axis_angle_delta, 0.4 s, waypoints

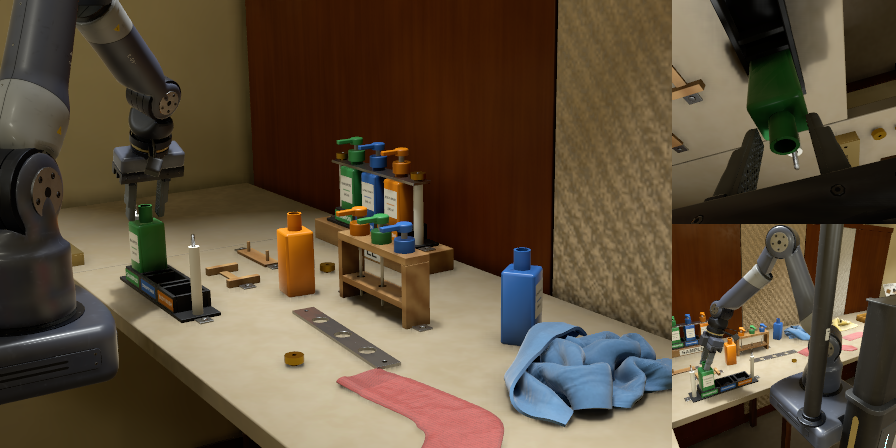R 361 341 135, 0 36 -93, -100 -1 0, 42. Base. Camera -243 -1394 549, 48 85 -24, 87 -50 -3

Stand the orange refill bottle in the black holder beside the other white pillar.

position: 0.5 -2.0 4.1; rotation: -0.26 0.22 -0.94 5.1
base: 0.0 0.0 0.0
